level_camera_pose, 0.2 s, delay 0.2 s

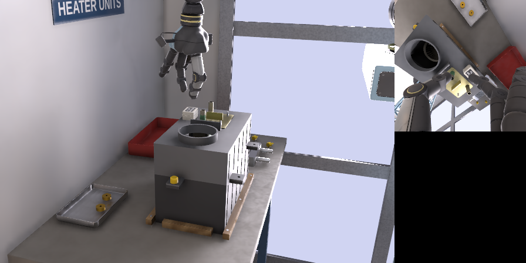R -21 300 1157, -4 100 6, -45 -7 89, 38, tips 0 -32 176, 30 122 160, 0 29 178, -30 125 157. Base. Camera 651, 1 35 94, 100 -2 0
R495575539496600506455493589038t500500500i500500500m500500500r500500500 B500500500

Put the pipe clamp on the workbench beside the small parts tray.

R513577547501600508520492598038i500504496m500501500r500499500
